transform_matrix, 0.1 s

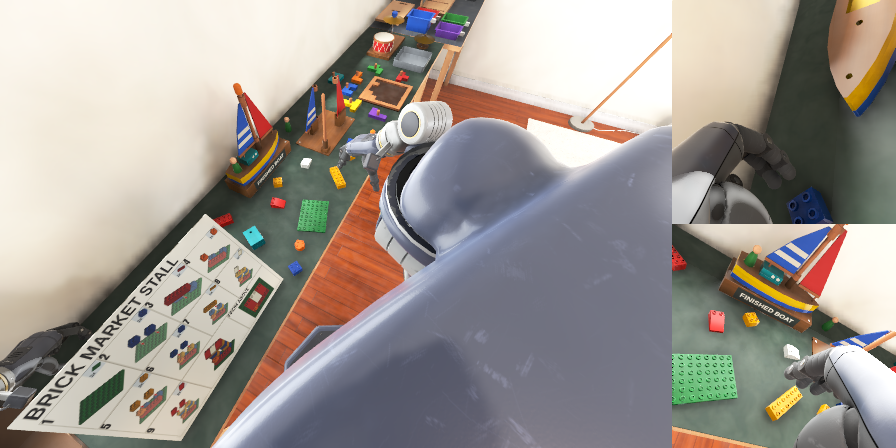R 322 -397 246, 0 0 -100, 100 0 0, 96, tips 15 -12 123, 21 106 124, 4 106 125, -13 107 122, -28 104 102. L 563 361 49, 2 -2 -100, -75 66 -3, 42, tips 15 -18 124, 24 -75 125, 6 -76 125, -10 -40 66, -21 -39 60. Base. Camera 78 -49 724, 34 -37 -87, -73 -68 0
right matrix: 0.000 1.000 -0.002 0.322 1.000 0.000 0.001 -0.397 0.001 -0.002 -1.000 0.246; gripper: 0.096; thumb: 0.015 -0.012 0.123; index: 0.021 0.106 0.124; middle: 0.004 0.106 0.125; ring: -0.013 0.107 0.122; little: -0.028 0.104 0.102
left matrix: -0.658 -0.752 0.019 0.563 -0.753 0.658 -0.022 0.361 0.004 -0.028 -1.000 0.049; gripper: 0.042; thumb: 0.015 -0.018 0.124; index: 0.024 -0.075 0.125; middle: 0.006 -0.076 0.125; ring: -0.010 -0.040 0.066; little: -0.021 -0.039 0.060
base: 0.000 0.000 0.000

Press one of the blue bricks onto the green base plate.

right matrix: 0.000 1.000 -0.001 0.323 1.000 0.000 0.001 -0.397 0.001 -0.001 -1.000 0.246
left matrix: -0.658 -0.753 0.019 0.563 -0.753 0.658 -0.021 0.360 0.003 -0.028 -1.000 0.030; middle: 0.007 -0.075 0.125; ring: -0.010 -0.041 0.066
